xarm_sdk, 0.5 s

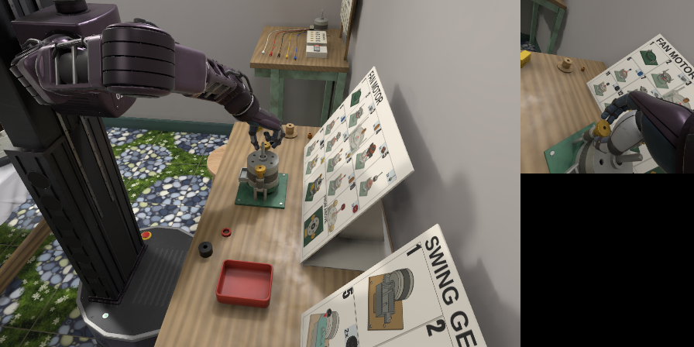R 472 -29 109, 0 0 -100, 89 46 0, 29, tips 12 19 104, 20 61 105, 5 60 105, -8 34 55, -18 32 50. Base. Camera 542 -719 578, -9 77 -63, 99 12 0
arm.set_servo_cartesian([471.8, -29.2, 109.5, 180.0, -0.2, 117.4])
arm.set_gripper_position(307)
arm.move_thumb(12.4, 18.7, 104.4)
arm.move_index(19.9, 60.6, 105.0)
arm.move_middle(5.3, 60.2, 105.3)
arm.move_ring(-8.0, 34.0, 55.0)
arm.move_little(-17.5, 32.4, 49.6)
base.move(0.0, 0.0, 0.0)

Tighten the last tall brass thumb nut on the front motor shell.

arm.set_servo_cartesian([471.7, -30.5, 109.3, 180.1, 0.2, 113.0])
arm.set_gripper_position(49)
arm.move_thumb(13.3, 30.4, 102.5)
arm.move_index(18.9, 53.9, 104.1)
arm.move_middle(5.3, 51.5, 103.7)
arm.move_little(-17.8, 32.9, 49.1)
